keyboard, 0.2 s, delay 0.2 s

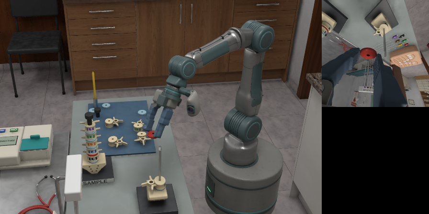R -10 902 1274, -35 82 -45, 69 -10 -72, 40. Base. Camera 2044, 0 53 85, 100 0 0

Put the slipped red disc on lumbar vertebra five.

> d7 f1 s14 x8
